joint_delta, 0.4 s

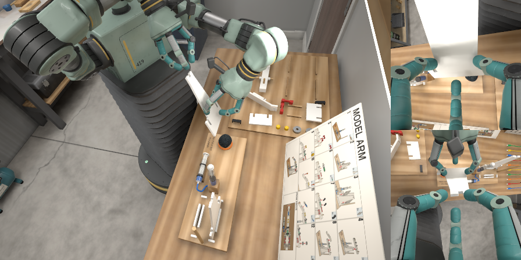R joints 130 20 -81 119 -115 118 -29, 392 -36 379, 50 0 -87, 0 -100 0, 30, tips 0 -23 146, 20 12 146, -20 11 147. L joints 83 9 -51 70 -131 143 156, 487 -24 248, -39 -43 -82, -78 62 5, 52, tips 0 38 146, 30 -24 146, -22 -12 143. Torso joints 359. Base. Camera 839 -348 799, -49 33 -81, 69 71 -13

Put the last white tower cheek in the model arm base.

R456535505509497462478500t500500500i500500500m500500500 L500500499499500500499485t500491498i491512497m500500500 B500500500
